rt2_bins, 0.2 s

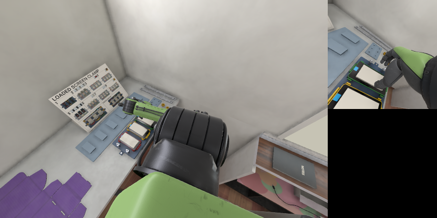R 371 -467 111, 0 0 -100, -16 -99 0, 63, tips 15 7 125, 24 85 125, 6 85 125, -10 40 66. Base. Head -68 53. Camera 77 -69 783, 23 -56 -79, -93 -37 0

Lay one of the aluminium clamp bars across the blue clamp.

0 128 128 128 128 128 128 86 128 128 128 128 128 128 128 128 128 128 128 128 128 128 128 128 128
